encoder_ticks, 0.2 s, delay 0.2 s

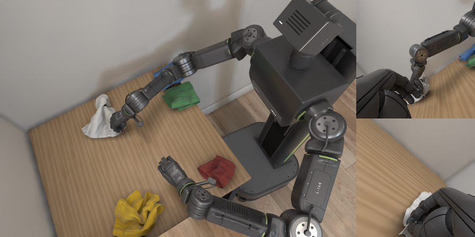R joints 58 27 -48 75 25 -71 42, 697 -207 855, 12 -3 -99, 98 -16 12, 0, tips 13 40 102, 18 47 105, 4 47 104, -11 43 102, -23 44 92. L joints 64 47 -62 94 121 -45 -47, 550 75 950, 8 -53 -84, -27 80 -53, 39, tips 12 -14 105, 18 -65 106, 3 -65 106, -11 -66 102, -23 -68 92. Torso joints 637. Base. Camera 567 368 1802, -11 -48 -87, -92 38 -9
2711,2358,1497,2896,2337,1240,2531,0,13,40,102,18,47,105,4,47,104,-11,43,102,-23,44,92,2780,2583,1342,3113,3428,1532,1509,39,12,-14,105,18,-65,106,3,-65,106,-11,-66,102,-23,-68,92,637,0,0,2048

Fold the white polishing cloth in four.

2686,2422,1539,3021,2375,1275,2514,0,18,66,84,16,28,96,4,39,100,-11,43,102,-23,45,92,2780,2582,1342,3113,3428,1532,1509,39,12,-14,105,18,-66,106,3,-65,106,-11,-66,102,-23,-68,92,637,0,0,2048
